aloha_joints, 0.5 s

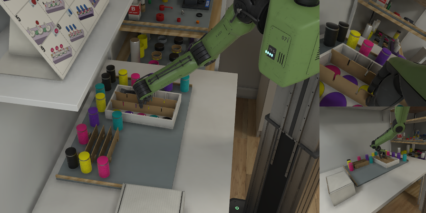R joints -2 35 59 -81 131, 255 -570 77, 3 -13 -99, -71 -70 7, 8, tips 14 35 124, 20 58 125, 4 58 125, -10 40 66. Torso joints 928. Base. Camera 965 641 1293, -42 -63 -66, -83 55 0
[-0.035, 0.605, 1.026, -1.410, 2.291, 0.08, 0.014, 0.035, 0.124, 0.020, 0.058, 0.125, 0.004, 0.058, 0.125, -0.010, 0.040, 0.066, 0.928, 0.000, 0.000, 0.000]

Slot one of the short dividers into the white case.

[-0.083, 0.657, 1.307, -1.507, 2.133, 0.13, 0.015, 0.033, 0.124, 0.023, 0.060, 0.125, 0.005, 0.060, 0.125, -0.010, 0.040, 0.066, 0.928, 0.000, 0.000, 0.000]
